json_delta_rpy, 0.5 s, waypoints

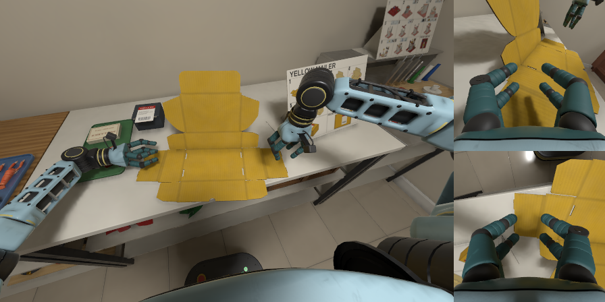R 408 -254 116, 4 -1 -100, 4 100 0, 36, tips 19 -26 131, 19 25 131, -19 26 131, -19 -26 131. L 538 195 57, 14 -97 -19, -96 -18 20, 36, tips 18 26 131, 19 -26 131, -19 -26 131, -19 25 131. Base. Head -10 50. Camera 133 -12 502, 62 -12 -77, -18 -98 0

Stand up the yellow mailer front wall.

{"right": {"position": {"x": -1.3, "y": -2.0, "z": -0.2}, "rotation": {"roll": 0.1, "pitch": -0.2, "yaw": 0.0}, "thumb": {"thumb_x": 0.0, "thumb_y": 0.5, "thumb_z": -0.2}, "index": {"index_x": 0.0, "index_y": 0.3, "index_z": 0.4}, "middle": {"middle_x": 0.0, "middle_y": 0.9, "middle_z": -0.1}, "ring": {"ring_x": 0.0, "ring_y": -0.3, "ring_z": 0.1}}, "left": {"position": {"x": -1.4, "y": -2.0, "z": 1.0}, "rotation": {"roll": 0.1, "pitch": 0.0, "yaw": 0.1}, "thumb": {"thumb_x": 0.0, "thumb_y": -0.5, "thumb_z": -0.4}, "middle": {"middle_x": 0.0, "middle_y": -0.6, "middle_z": 0.3}, "ring": {"ring_x": 0.0, "ring_y": 0.3, "ring_z": 0.1}}, "base": {"forward": -55.2, "left": -20.7, "turn_left": 3.3}}
